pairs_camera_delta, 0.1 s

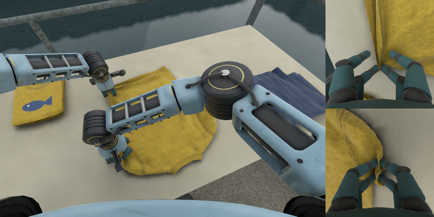R -159 166 563, 0 54 84, -89 39 -25, 0, tips 19 -10 130, 19 6 132, -19 2 130, -19 -14 130. L -250 -92 716, -12 24 96, 35 92 -18, 40, tips 19 28 131, 19 -28 131, -19 -8 130, -19 9 130. Base. Head 0 57. Camera 581, 0 -54 -84

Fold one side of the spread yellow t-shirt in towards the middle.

R: position x=+2 y=+1 z=+3 rotation rx=+0.1 ry=-0.1 rz=+0.0 grip=+1 thumb thumb_x=+0 thumb_y=+22 thumb_z=-13 index index_x=+0 index_y=-33 index_z=-24 middle middle_x=+0 middle_y=-28 middle_z=-22 ring ring_x=+0 ring_y=+30 ring_z=-18 | L: position x=+0 y=+0 z=+0 grip=+1 thumb thumb_x=+0 thumb_y=+0 thumb_z=+0 index index_x=+0 index_y=+0 index_z=+0 middle middle_x=+0 middle_y=+10 middle_z=-5 ring ring_x=+0 ring_y=-11 ring_z=-5 | base forward=+0 left=+0 turn_left=+0.0
